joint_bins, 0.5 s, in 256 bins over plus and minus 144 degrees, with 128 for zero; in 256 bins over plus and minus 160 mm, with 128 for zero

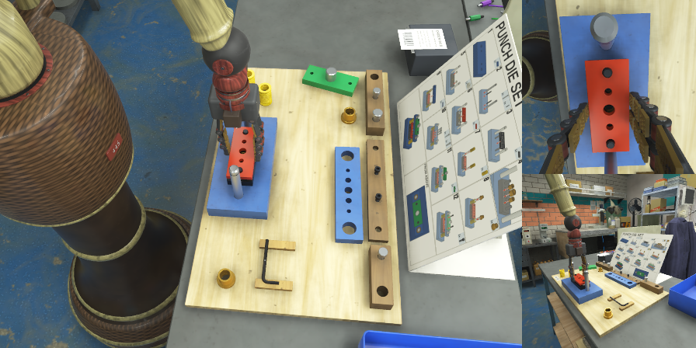R joints -11 12 57 93 1 17 89, 464 82 957, 1 1 -100, 98 18 1, 55. Torso joints 426. Base. Camera 713 -472 1774, -19 51 -84, 96 28 -5

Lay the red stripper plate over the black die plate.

128 128 128 128 127 128 129 127 128 128 128 128
